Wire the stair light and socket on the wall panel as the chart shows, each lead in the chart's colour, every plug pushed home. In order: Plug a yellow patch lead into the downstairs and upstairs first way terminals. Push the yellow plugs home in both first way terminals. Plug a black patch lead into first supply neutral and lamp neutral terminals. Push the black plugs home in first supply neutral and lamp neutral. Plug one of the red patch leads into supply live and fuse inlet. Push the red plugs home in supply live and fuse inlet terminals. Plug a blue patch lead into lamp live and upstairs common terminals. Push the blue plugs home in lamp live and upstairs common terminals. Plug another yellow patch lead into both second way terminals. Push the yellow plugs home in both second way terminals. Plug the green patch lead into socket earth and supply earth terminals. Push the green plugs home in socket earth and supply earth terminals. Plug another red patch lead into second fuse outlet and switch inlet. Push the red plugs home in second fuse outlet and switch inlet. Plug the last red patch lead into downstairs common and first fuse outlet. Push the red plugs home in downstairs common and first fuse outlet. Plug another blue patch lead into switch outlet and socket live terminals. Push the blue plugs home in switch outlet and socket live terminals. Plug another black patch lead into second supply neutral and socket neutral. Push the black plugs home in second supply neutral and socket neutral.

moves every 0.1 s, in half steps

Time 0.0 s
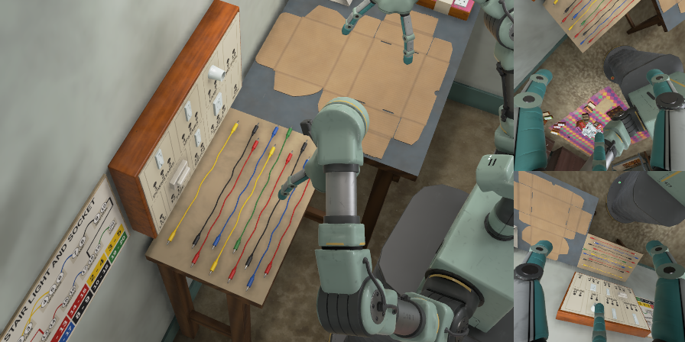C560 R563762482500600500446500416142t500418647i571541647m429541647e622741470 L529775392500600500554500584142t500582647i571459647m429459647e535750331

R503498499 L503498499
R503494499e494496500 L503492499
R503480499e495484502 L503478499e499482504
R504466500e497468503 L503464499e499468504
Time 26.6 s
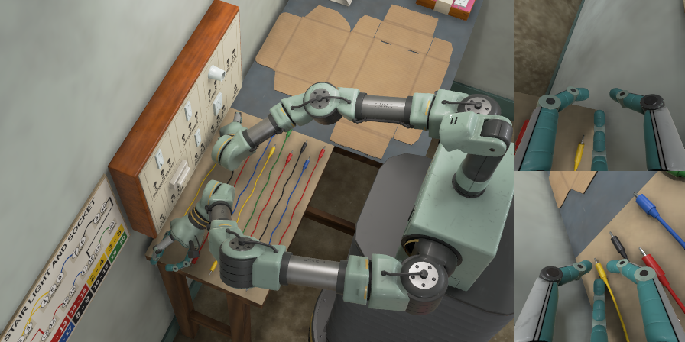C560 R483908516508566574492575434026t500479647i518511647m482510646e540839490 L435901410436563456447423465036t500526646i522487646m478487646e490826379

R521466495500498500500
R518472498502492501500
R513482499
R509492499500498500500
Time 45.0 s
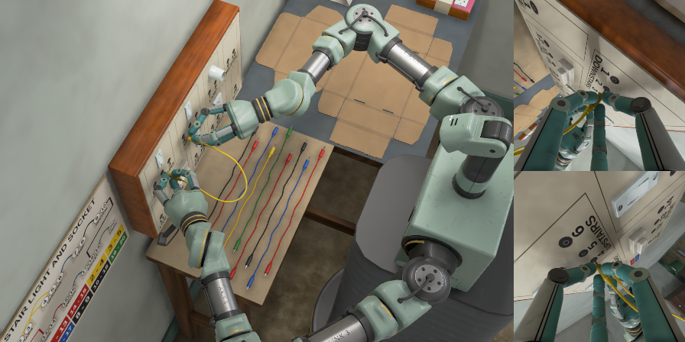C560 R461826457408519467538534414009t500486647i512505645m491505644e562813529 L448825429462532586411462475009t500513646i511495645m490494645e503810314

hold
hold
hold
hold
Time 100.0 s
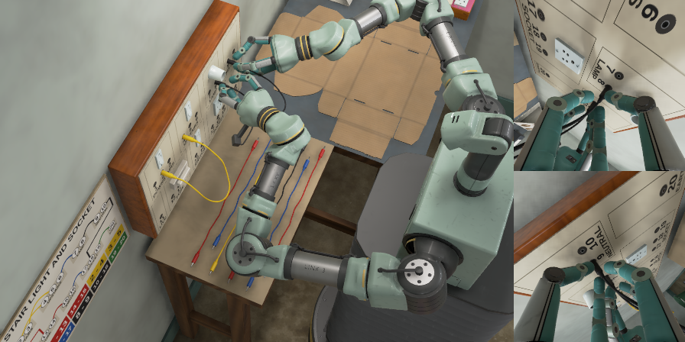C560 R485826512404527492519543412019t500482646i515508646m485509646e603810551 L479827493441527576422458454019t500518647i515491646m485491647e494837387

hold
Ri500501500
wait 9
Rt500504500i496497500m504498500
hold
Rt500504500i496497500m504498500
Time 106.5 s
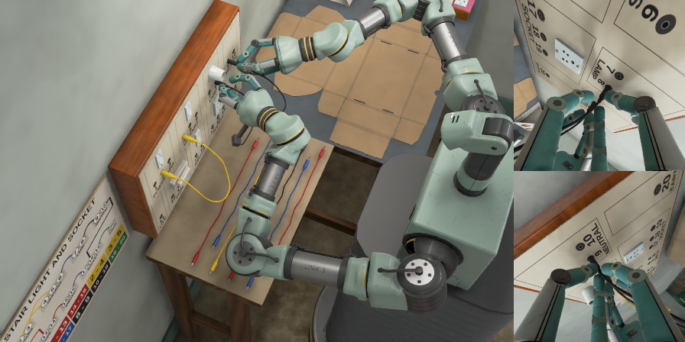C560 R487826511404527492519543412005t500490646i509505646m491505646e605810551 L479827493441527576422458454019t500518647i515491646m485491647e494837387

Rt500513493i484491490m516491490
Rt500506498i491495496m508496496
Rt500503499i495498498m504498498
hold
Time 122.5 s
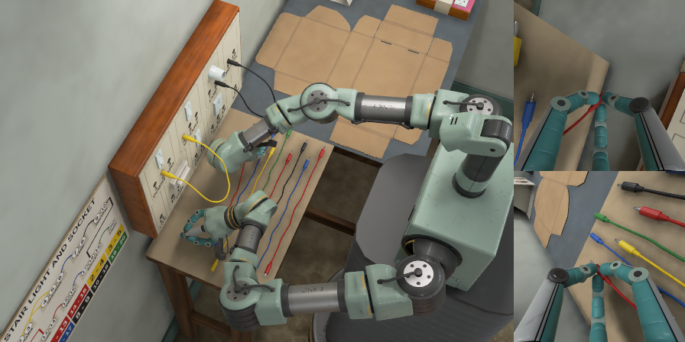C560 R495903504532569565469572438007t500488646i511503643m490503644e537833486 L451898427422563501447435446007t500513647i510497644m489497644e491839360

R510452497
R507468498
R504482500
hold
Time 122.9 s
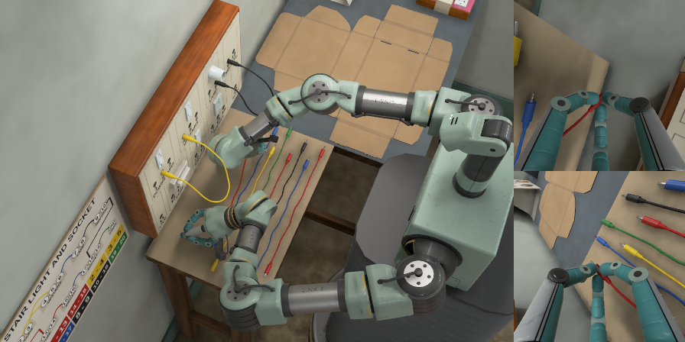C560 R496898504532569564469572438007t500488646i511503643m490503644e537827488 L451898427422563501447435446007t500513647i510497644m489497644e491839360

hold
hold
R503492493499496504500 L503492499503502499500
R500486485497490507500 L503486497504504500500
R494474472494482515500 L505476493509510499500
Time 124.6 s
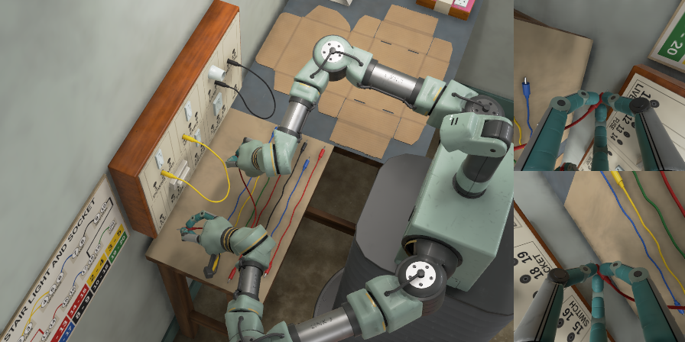C560 R483880474456578545485543411007t500488646i511503643m490503644e543811504 L454879421430557543429451450007t500513647i510497644m490496644e496829328

R483474444489468528500 L509462488516518498500
R483474444489468528500 L508462486517518500500
R481474443488468530500 L508462486517518500500
R481474445488468530500 L508464486517518500500
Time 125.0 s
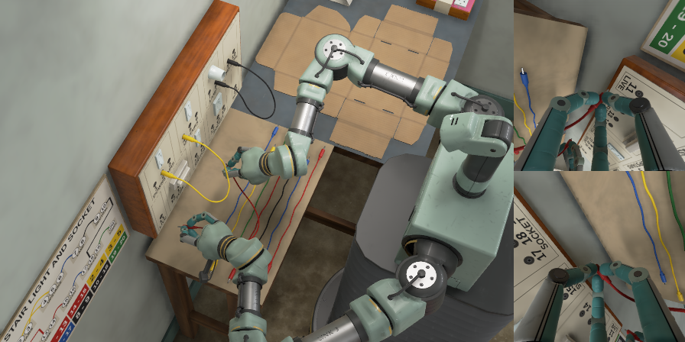C560 R479876462435571529497536407007t500488646i511503643m490503644e545815507 L455872419436552557423457453007t500513647i510497644m490496644e501826318

R481474445488468530500 L508464486515518500500
R481476445489466528500 L506464485515518500500
R479474444491466529500 L505464487515518500500
R478476446490466531500 L503464488518518498500
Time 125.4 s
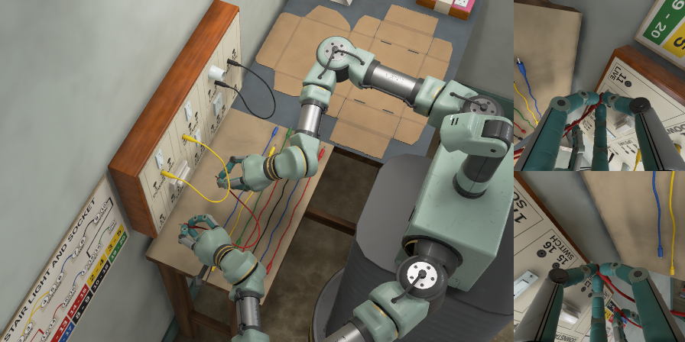C560 R474871452420559509511530405007t500488646i511503644m490503644e546820510 L456866417443546568418461458007t500513647i510497644m490496644e506824310

R476474446488468530500 L500466489518518498500
R473476449488468530500 L494472489515518500500
R468476451489466528500 L488480491515518500500
R459478456489466528500 L482490497515518500500
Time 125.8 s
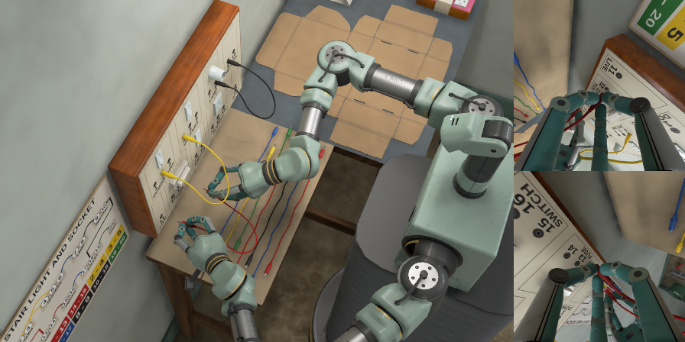C560 R469867441411543488525527407007t500488646i511503644m490503644e548826511 L455861415452539579413466464007t500513647i510497644m490496644e509821305

R450480463489468528500 L473500502515516500500
R446482472490474524500 L468508509513514501500
R446486483493480517500e495512490 L468510511511510500500
R457488494496488511500e491500486 L474504511506506500500
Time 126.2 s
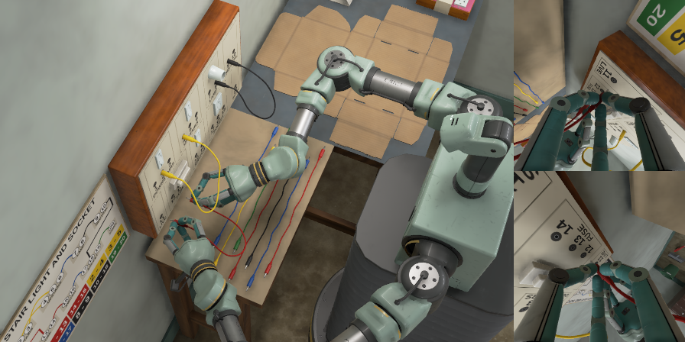C560 R459864435409529471537526411007t500488646i511503644m490503644e548830511 L449862416460532586410469469007t500513647i510497644m490496644e507821308

R471492504e492498488 L481500510
R487494506 L490496509
R496496505 L498498506
hold
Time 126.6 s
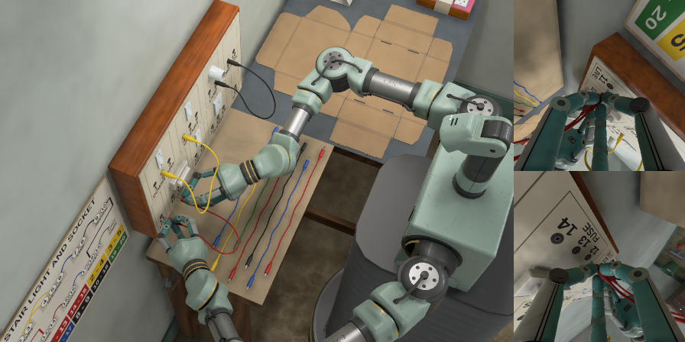C560 R454863435409527468538526411007t500488646i511503644m490503644e547830510 L446863418461531586410469470007t500513647i510497644m490496644e505821310

hold
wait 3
L503498503
hold
hold
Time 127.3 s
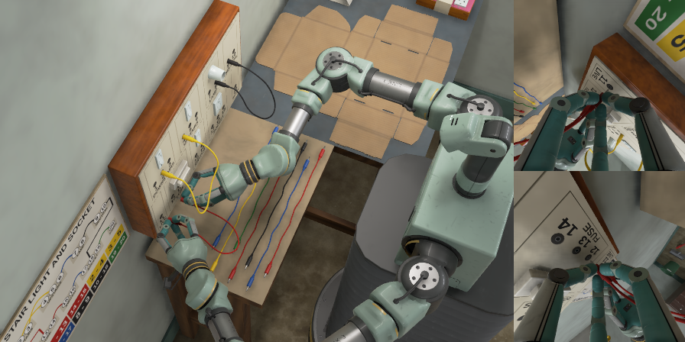C560 R454863435409527468538526411007t500488646i511503644m490503644e547830510 L446863418460531586410469470007t500513647i510497644m490496644e505821310

hold
R499496502500498500500 L504498501499502497500
R495496502 L501498503499504497500
R492496503 L497496503499504497500
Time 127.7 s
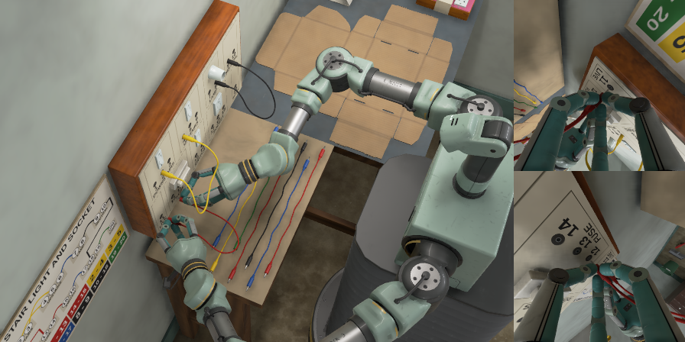C560 R453863435409527468539526412007t500488646i511503644m490503644e547829510 L446863418462532587409470471007t500513647i510497644m490496644e505820311

R490498505499498497500 L495498502497504497500
R491496505 L495498502
R493496506 L494496504
R499496504
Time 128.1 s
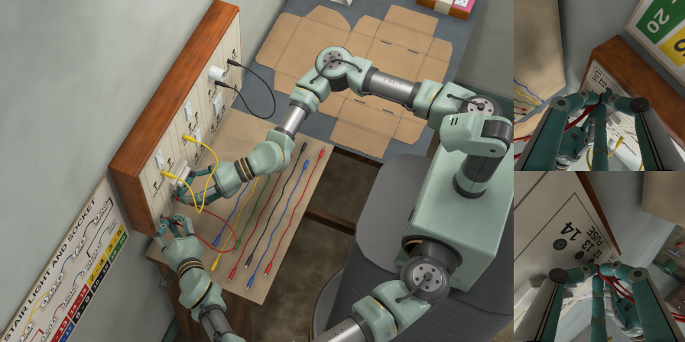C560 R452863436410528467540525412007t500488646i511503644m490503644e547828509 L444863418464534587408471473007t500513647i510497644m490496644e503816313

hold
hold
hold
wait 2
R499496502 L501498503
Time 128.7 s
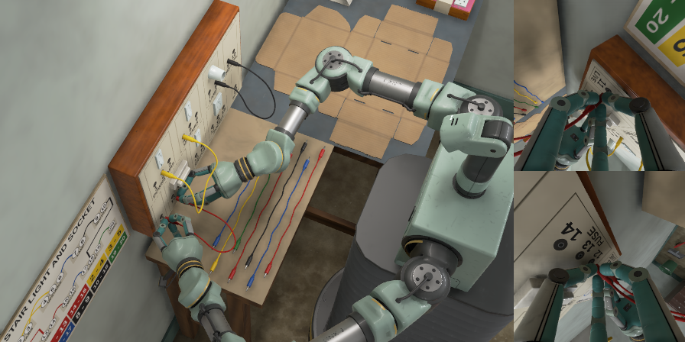C560 R451863436410528467540525412007t500488646i511503644m490503644e547828509 L444863418464534587408471473007t500513647i510497644m490496644e503816313

R497496503 L499498504
R494496504 L494496504
R493498506 L493496506
R493498506 L493496506
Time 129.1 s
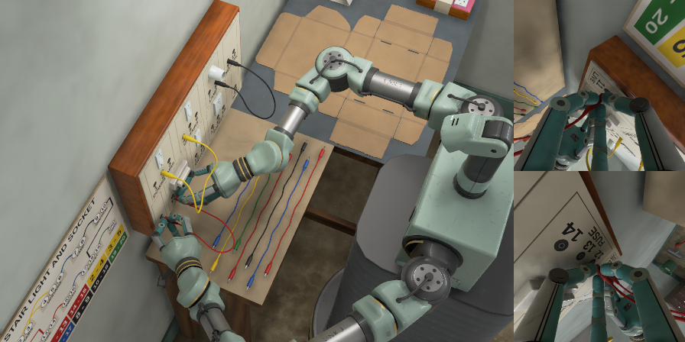C560 R451863436410528467540525412007t500488646i511504644m490504644e546828509 L444863419464534587408471473007t500513647i510496644m490496644e502816314

R493498506
L497498503
hold
hold
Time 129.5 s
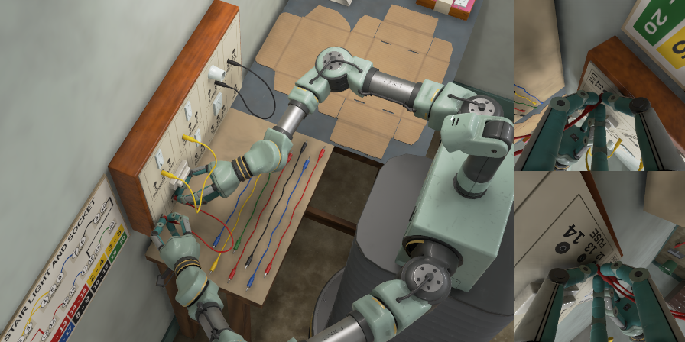C560 R450863436410528467540525412007t500488646i511505644m490504644e546828509 L443863419464534587408471473008t500513647i510496644m490495644e502815315

hold
hold
Rt500494501i505505503m494505503 Lt500501500i492501497m507501497
Rt500493501i506506504m493506504 Lt500501500i497500499m503501499
Ri507506504m493506504 Li501500500m499500500
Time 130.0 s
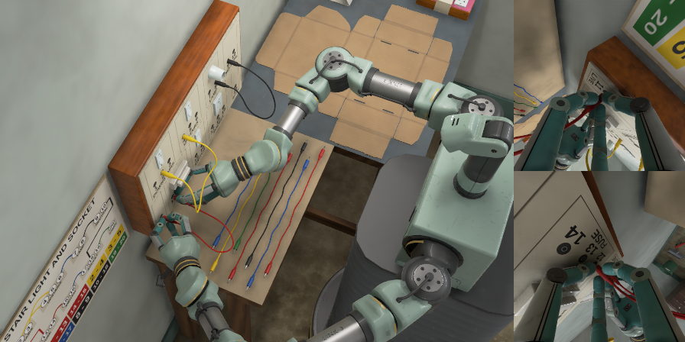C560 R450863436410528467540525412015t500485646i514508646m486508646e546828509 L443863419464534587408471473009t500513647i511496644m489495644e502815315

Ri504503502m496503502 Lt500502500i502499500m498499500
Ri500500499m499500500 Lt500502500
Rt500495502m501499499 Li501499500
Ri498499499
Rt500494502
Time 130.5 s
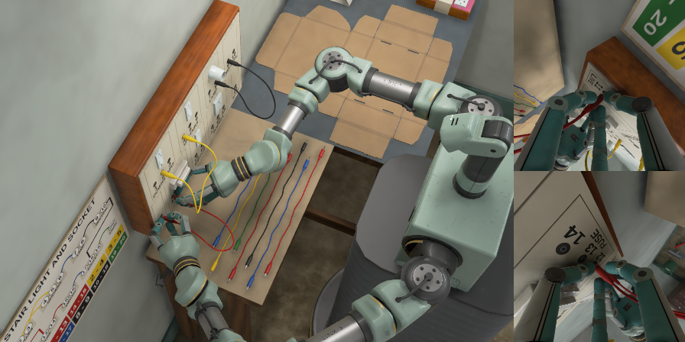C560 R450863436410528467540525412019t500484645i516510646m484510647e546828509 L442863419464534587408471473013t500516647i513495644m487494644e502815315

hold
R502498501501504503500t500494503 L506498502501496503500
R504498500502510505500t500493503 L507498503503492503500
R508498497503516508500 L513502505503486508500m501500500
R509500495503520508500 L516502504505482510500m501501500
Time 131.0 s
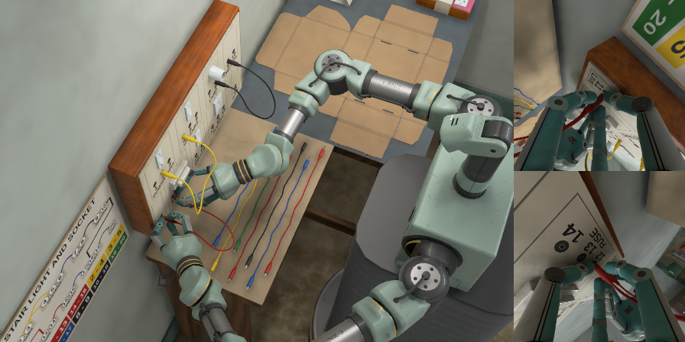C560 R450863436408526471535527411021t500482647i515509646m484510647e546830507 L443863420459532586410470469013t500516647i513495644m487494644e503821313

R512500492505524510500 L516502502506478513500
R512500492505524510500 L515498500506476513500m501501500
R513500490503522508500 L513498499506476513500
R509498493502514505500t500503499 L511496500505482510500m502500499
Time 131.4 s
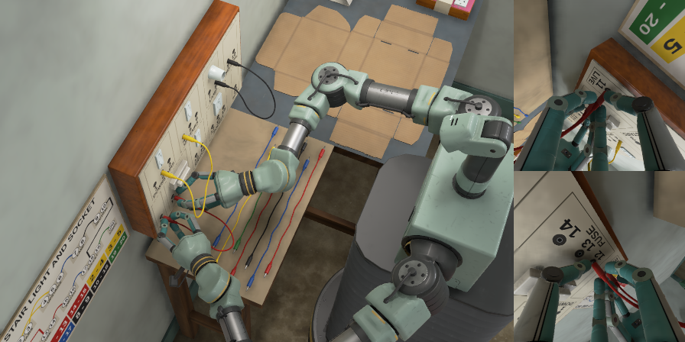C560 R451863435403521486521531407024t500477648i515509646m484510647e545837502 L445864420446526580418464456013t500516647i513494644m488495644e509839310

Rt500504498 Li499501499
hold
Rt500502499 Li499501500
Li499500500
Li498500500
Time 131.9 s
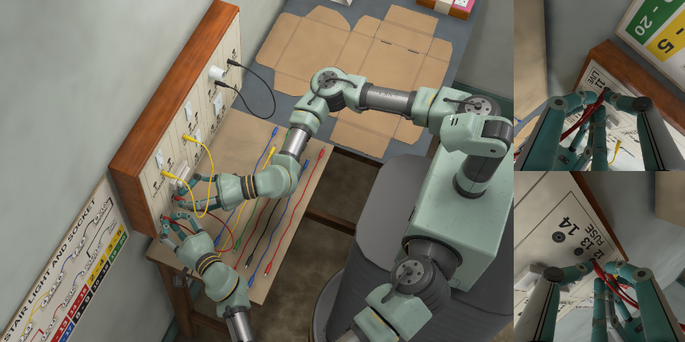C560 R452863434403520488518532407021t500482646i515509646m484510647e544839501 L445864419442523578421463452012t500516647i512495644m489495644e510843310

hold
Li498501500
hold
Ri500499500m501499500 Lt500499500i502497502m495496503
Rt500504500i496497500m504497500 Lt500495500i503496502
Rm504497500
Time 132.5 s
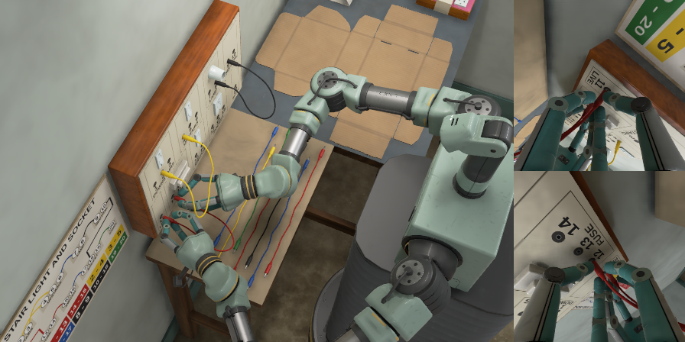C560 R452863434403520488518532407017t500484646i514508647m486508647e544839501 L445864419442523578421463452015t500514647i514492646m485492646e510843310

Rt500504500i496498500m505497500 Lt500499499i499500500m501500500
Rt500504500i496498500m505497500 Lt500496497i493504497m507504497
Rt500504498i494496497m506497497 Lt500495497i492505497m508504497
Rt500511495i486491492m514492492
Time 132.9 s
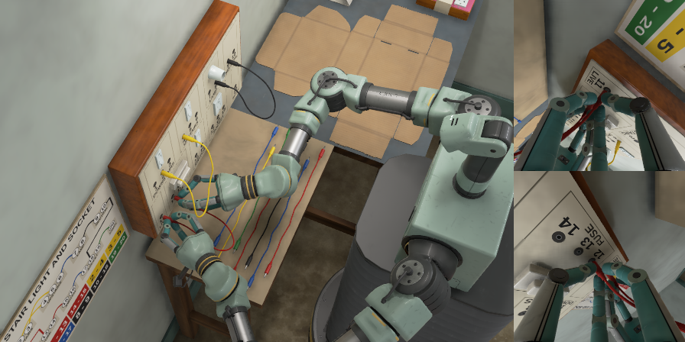C560 R452863434403520488518532407009t500486646i511506647m490505647e544839501 L445864419442523578421463452009t500512645i511494645m488494645e510843310

Rt500517491i479488486m520489486 Lt500495498i495503497m505502498
Rt500516492 Lt500495498i493504497m506503497
Ri481489488m518490488 Lt500494497i492504496m507504496
Ri481489487 Lt500493497i491505495m508504496
R504498500t500513493i482490489m517491489 Lm509505495
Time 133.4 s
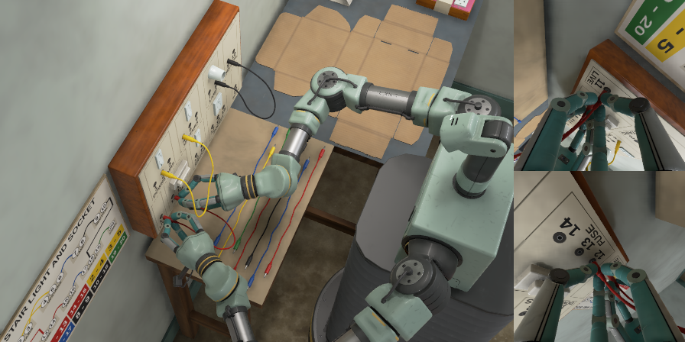C560 R452863435403520489517532407007t500488646i510506646m491505646e544839501 L445864419442523578421463452008t500511645i510494645m489494645e510843310

Ri482490488 Lt500492496i490506494m510505495
Rt500515492i480489487m519490487 Lt500491495i489507493m511506494
Rt500516491i478488485m521489485 L504496501i487507492
Rt500517490i477487484 Lt500490495i486508492m512507493
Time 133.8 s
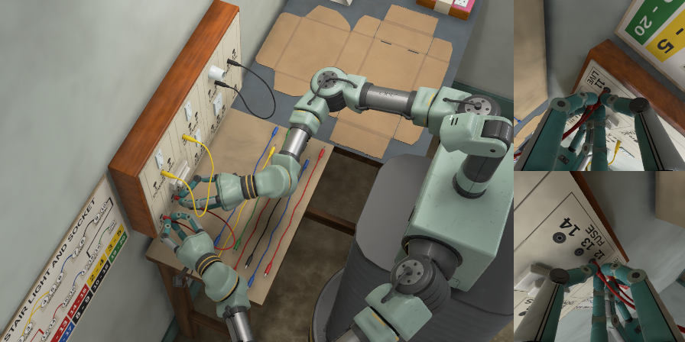C560 R452863435403520489518532407007t500488646i510505646m491505646e544839501 L445864419442523578421463452007t500510645i510494645m489494645e510843310

Rt500517491 Lt500489494i486508491m513507492
Ri478488485 Li485509490m515508491
Lt500488493i484509489m516508490
L502496501t500487493i483509489
R502496501 Li482510488m517509489
R499496502 L497498503t500486492i481510487m518510488
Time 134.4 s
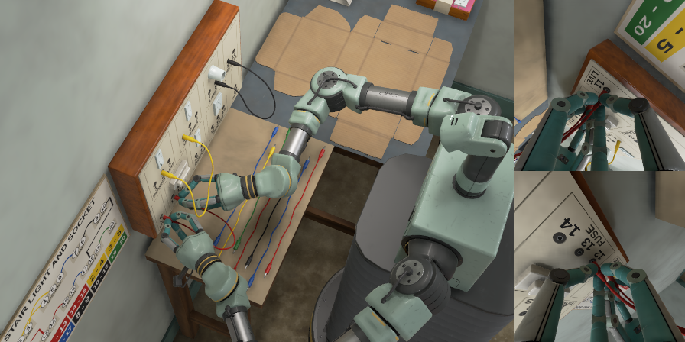C560 R452863435403520489517532407006t500488646i510505646m491505646e544839501 L445863419442523578421463452006t500510645i510495645m489495645e510843310

R493496506 L491498505t500486492i480511486m519510487
R488496508 L486498508t500485491i479512485m520511486
R483498511t500515492i479488486m520489486 L484496509i478513484m521511485
R480498512 L481498510t500485491i477513483m522512484
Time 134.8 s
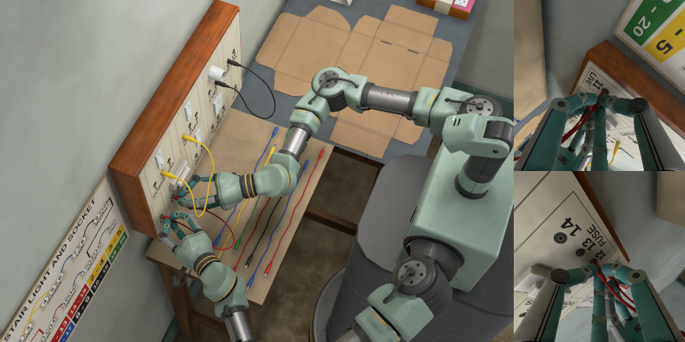C560 R451863435403520488518532407006t500489645i510507646m491505646e544838501 L444863420442523578421463452005t500508644i510494645m489495644e509843311

R480498513 L481498510i477515482m524511484
L487500510i475512481m524507485
R487498510 Lt500489493i476510482m523510483
R490498509499502502500 L492500510t500489492i475511481m524510482
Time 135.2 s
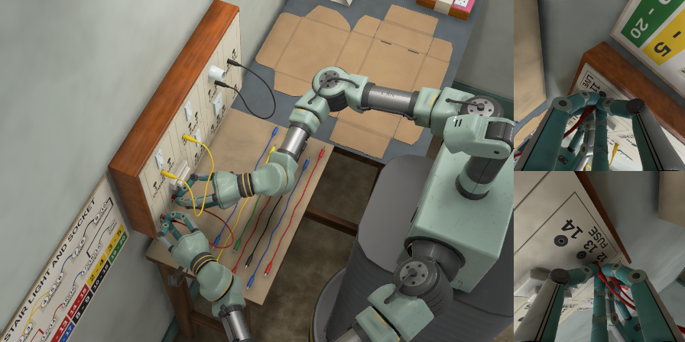C560 R450863435403520488518532407006t500490645i510507646m491506646e544838501 L442863420442523578421463452000t500502641i509498644m490498643e508842312

Lt500488492i474511480m525511481
Lt500488492i473512480
Li473512479m526512480
Rt500512493i482488487m518489488 L496500509t500490494i476511482m523510483
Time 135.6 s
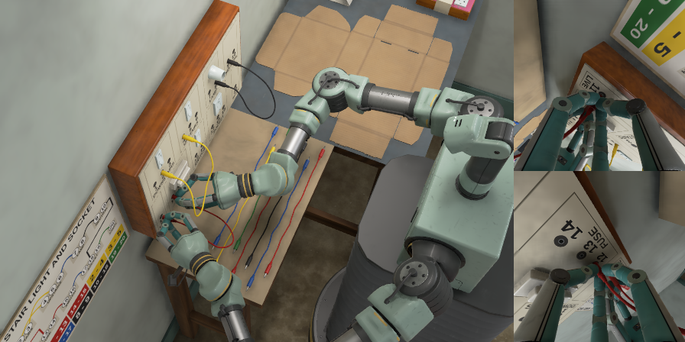C560 R450863435403520488518532407006t500490645i510507646m491506646e544838501 L442863420442523578421463452000t500502640i510498644m490498643e508842312

R493498506t500504497i491493494m509494494e495490496 L499500508t500501500i487504492m513504493
R496498505t500495501i502499499m498501499 L502500507t500512505i501496501m500496501
R501498503t500492502i506502501m494503501 L503500508t500516506i506493503m494493503
R504498501t500492502i506502500m493503501 L506500507
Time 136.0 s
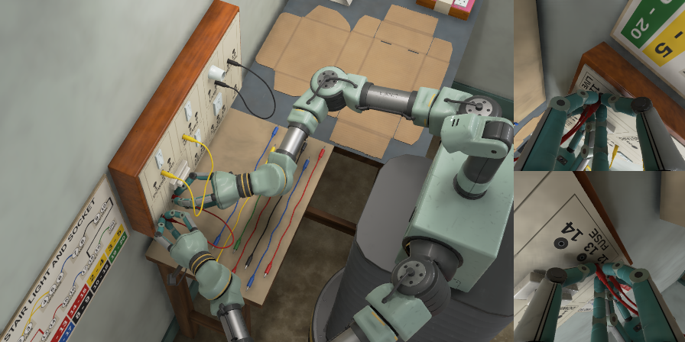C560 R449864436403520489517531407014t500485646i513508646m487508646e544837501 L442864421442524578420463452012t500513645i513494645m487494645e508842312

Rm494503501 L509498504i505494503m495493503
R512496498t500495501i502501500m498501500 L512496498t500505502i502498501m498498501
R517496496t500496501 L516494493t500504502
R520496493t500498501i499500500 L521496491t500503502
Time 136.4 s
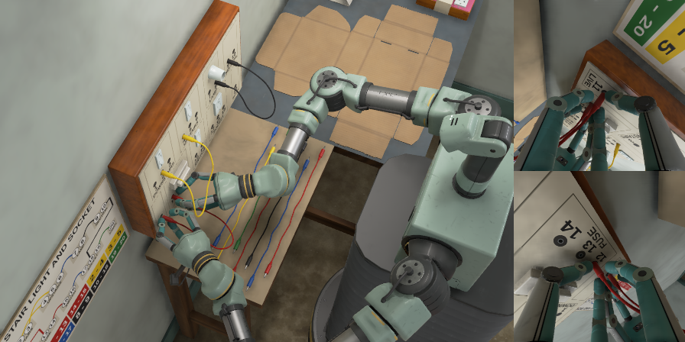C560 R451864435403520489517532407023t500480647i516509646m483509647e544838501 L444864420442523578421463452021t500519647i516491647m484491647e509843312

R523496492t500501500 L525496491t500500501
R521496491t500502500 L524498492t500499500
R515498495 L517496496t500499499
hold
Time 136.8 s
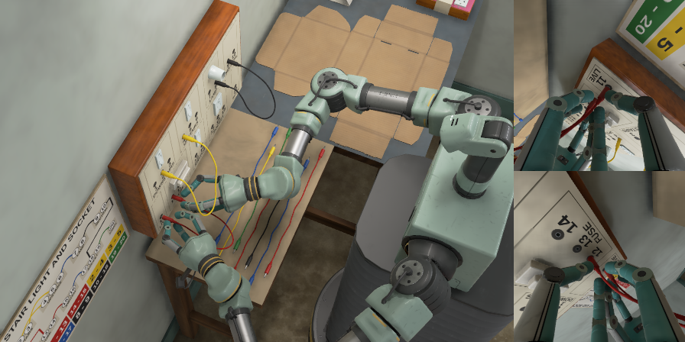C560 R454864434403520489517532407021t500482647i515509646m484509647e545839501 L447863419442523578421463452021t500518647i516491647m484491647e511843309

R504496501 L504498500
L504498501
hold
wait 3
L501496503
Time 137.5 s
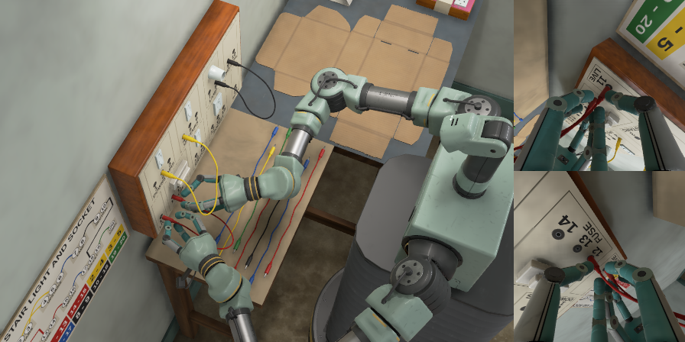C560 R454863434403520489517532407021t500482647i515509646m484509647e545839501 L447864419442523578421463452021t500518646i516491647m484491647e511843309

L499496504
L494498504
L491498505
L493498506
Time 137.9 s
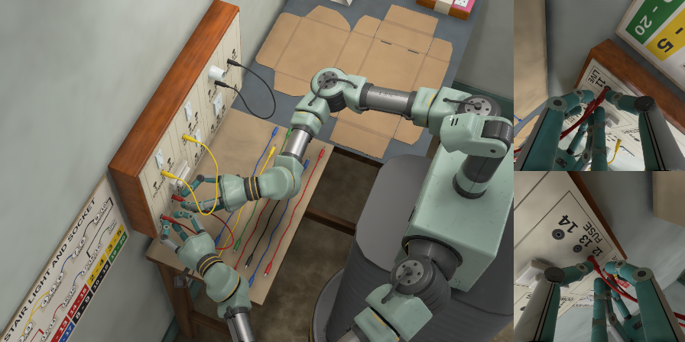C560 R454863434403520489517532407021t500482647i515509646m484509647e545839501 L446864419442523578421463452021t500518646i516491647m484491647e510843310

L496496505
hold
hold
hold
Lt500496500i496502500m504502500
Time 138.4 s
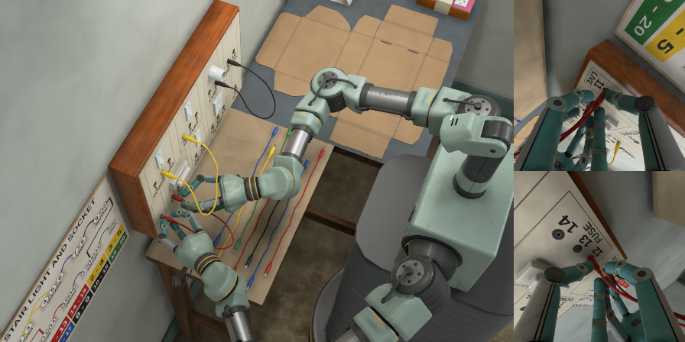C560 R454863434403520489517532407021t500482647i515509646m484509647e545839501 L445864420442523578421463452021t500518646i516491647m484491647e510843310

Lt500495500i495503500
Li495503500m504503500
Lt500495500i495503499m505503500
Lt500497499i494503497m505503498
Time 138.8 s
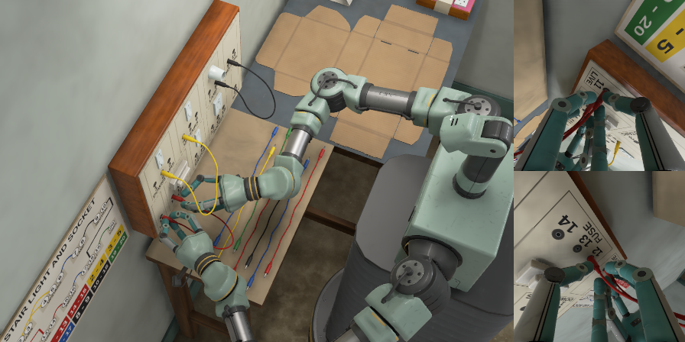C560 R454863434403520489517532407021t500482647i515509646m484509647e545839501 L445864420442523578421463452011t500514647i511493647m488493647e510843310

Lt500491495i487507492m511506493
Lt500487492i482510488m516509489
Li484509489m515508490
Lt500487493i482510488m517509489
Lt500488494i483510489m516508490
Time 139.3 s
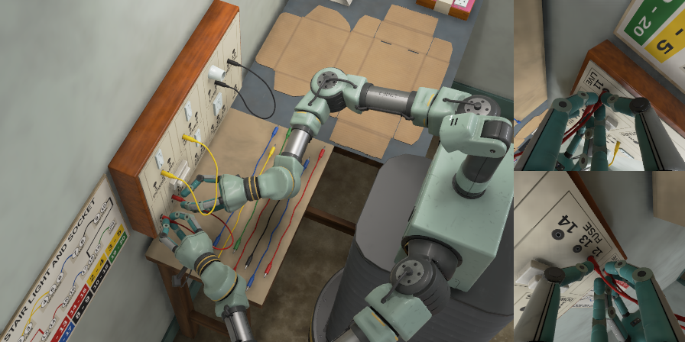C560 R454863434403520489517532407021t500482647i515509646m484509647e545839501 L445864420442523578421463452007t500511645i510495646m490495646e510843310

Lt500486492i480511486m519510487
Lt500484490i478512484m521511485
Lt500482489i475514482m523512483
Lt500482489i475514481
Lt500481489m524513482
Li475514480
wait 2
L504498501
L499498504
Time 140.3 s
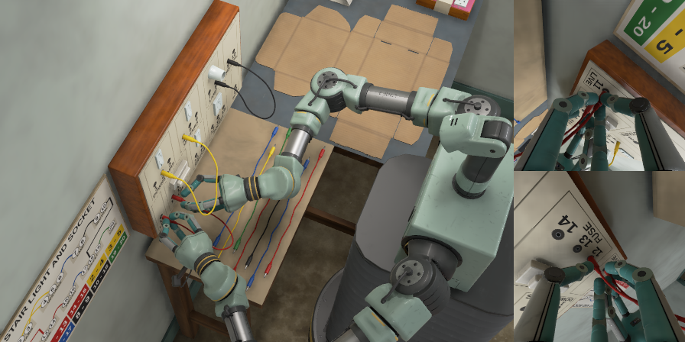C560 R454863434403520489517532407021t500482647i515509646m484509647e545839501 L444864420442523578421463452006t500511645i509495646m490495645e510843310

L496498505
L491496507
L486496509
L482498508
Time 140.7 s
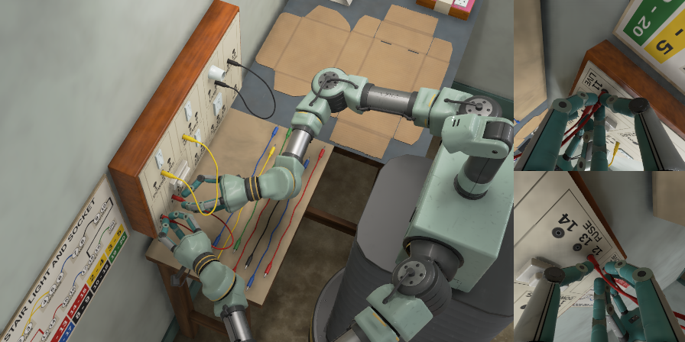C560 R454863433403519489517532407021t500482647i515509646m484509647e545839501 L444863420442523578421463452005t500510645i509494646m490494645e509843311

L482498508
L486498508t500484490i475515481m525513481
hold
Li474517480m525514480
Lt500485491i473517478m526515479
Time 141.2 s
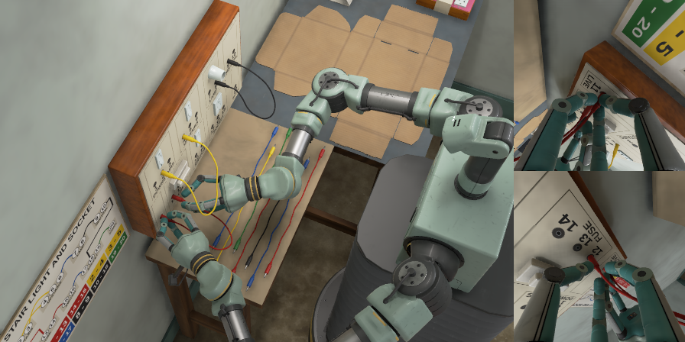C560 R454863433403520489517532407021t500482647i515509646m484509647e545839501 L442863420442523578420463452005t500508643i509493646m490493645e508842312

Lt500484490i472518477m527515478
Lt500488493i478514484m522512485
L496498505t500496498i492505496m508505496
L499498504t500501500i501500500m499500500
L500498504t500502500i501499500m498499500
L505498504t500503501i502499500m498499500
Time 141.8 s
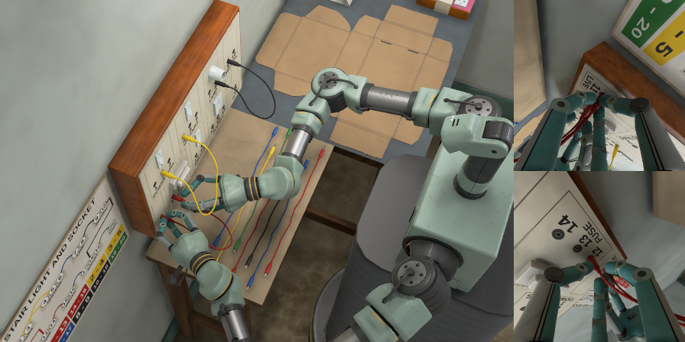C560 R454863434403520489517532407021t500482647i515509646m484509647e545839501 L442863420442523578421463452009t500509643i511493646m488492646e508842312

L507498503t500503501
Lt500502500
L513496499
L519496495
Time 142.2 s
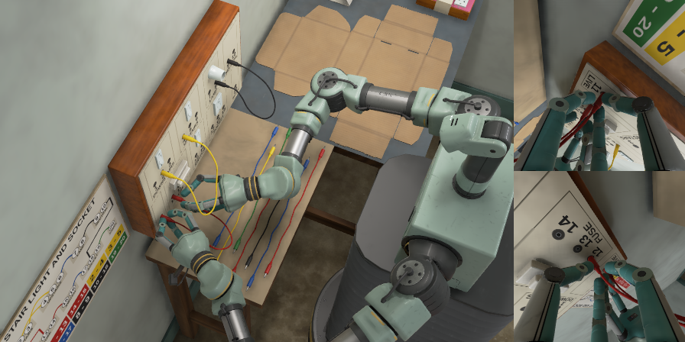C560 R454863434403520489517532407021t500482647i515509646m484509647e545839501 L443864420442523578421463452013t500513644i512492646m487492646e508843312

L525496491
L525498491
L520496493
L512498496t500499500
